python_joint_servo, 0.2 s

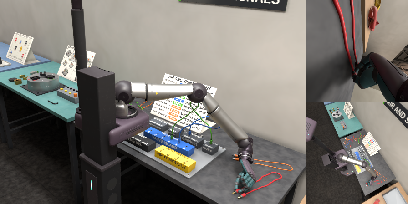R joints 43 91 -18 45 137 -69 -116, 267 -542 816, -76 18 -62, -23 -97 0, 0, tips 14 37 122, 16 58 124, 6 43 71, -10 40 63, -21 40 56. Torso joints 782. Base. Camera -824 -984 1726, 68 61 -40, 68 -74 2
arm.servo_j([0.756, 1.582, -0.320, 0.779, 2.394, -1.211, -2.026])
arm.gripper.move(0.000)
arm.move_thumb(0.014, 0.037, 0.122)
arm.move_index(0.016, 0.058, 0.124)
arm.move_middle(0.006, 0.043, 0.071)
arm.move_ring(-0.010, 0.040, 0.063)
arm.move_little(-0.021, 0.040, 0.056)
torso.move(0.782)
base.move(0.000, 0.000, 0.000)

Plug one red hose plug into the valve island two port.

arm.servo_j([0.757, 1.587, -0.319, 0.779, 2.395, -1.208, -2.023])
arm.gripper.move(0.011)
arm.move_thumb(0.016, 0.028, 0.125)
arm.move_index(0.015, 0.066, 0.126)
arm.move_middle(0.006, 0.043, 0.073)
arm.move_ring(-0.010, 0.040, 0.065)
arm.move_little(-0.021, 0.039, 0.059)
